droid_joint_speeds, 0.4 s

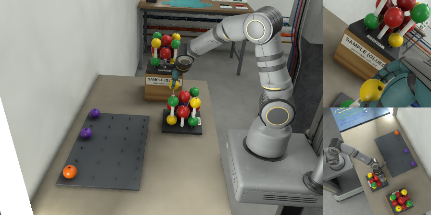R joints 13 14 -26 116 -43 30 95, 384 -319 169, 17 -1 -99, -8 -100 0, 37, tips 13 14 105, 18 63 105, 4 64 105. Torso joints 571. Base. Camera 396 811 747, 3 -85 -53, -100 -6 4

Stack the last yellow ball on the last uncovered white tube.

[-0.03, 0.13, -0.04, 0.03, -0.08, -0.13, 0.15, 0.73, 0.000, 0.000, 0.000, 0.000, 0.000, 0.000, 0.000, 0.000, 0.000, 0.000, 0.000, 0.000, 0.000]
